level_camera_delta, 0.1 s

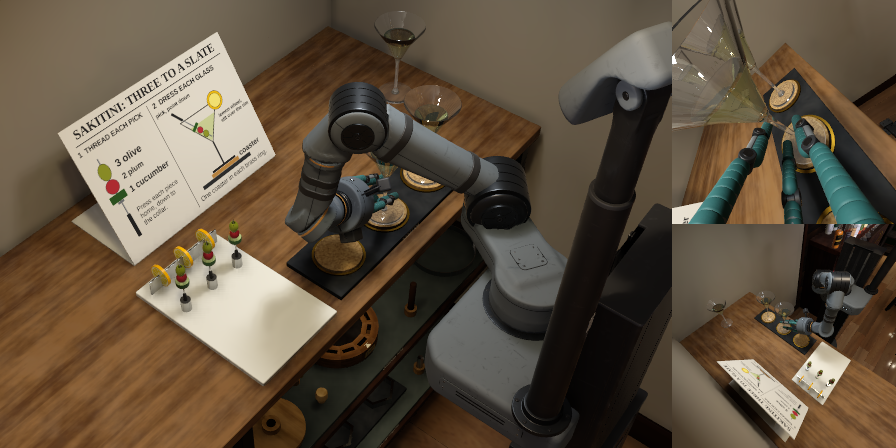R 107 1289 1313, 47 50 73, 84 1 -54, 36. Camera 1369, 1 73 69, 100 -1 0

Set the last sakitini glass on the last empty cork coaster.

R481478472500500500500
